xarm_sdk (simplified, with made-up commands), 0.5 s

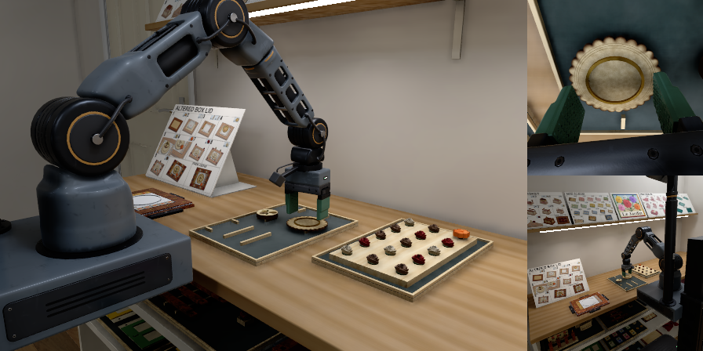R 570 -7 851, 0 0 -100, -17 99 0, 73. Base. Camera -180 -663 1165, 66 71 -22, 73 -68 -1
arm.set_servo_cartesian([569.7, -6.9, 851.0, -179.9, 0.0, -170.1])
arm.set_gripper_position(661)
base.move(0.0, 0.0, 0.0)

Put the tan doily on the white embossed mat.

arm.set_servo_cartesian([570.3, -7.2, 834.2, -179.8, 0.0, -170.2])
